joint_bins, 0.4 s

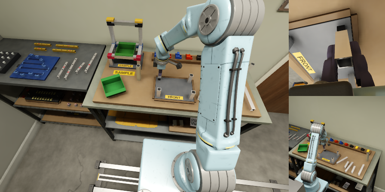R joints -7 35 15 105 -26 49 -73, 536 156 100, 0 0 -100, 100 0 0, 19. Torso joints 535. Base. Camera 9 192 659, 54 6 -84, 10 -99 0

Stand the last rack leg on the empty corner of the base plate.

127 137 126 133 129 110 136 40 128 128 128 128
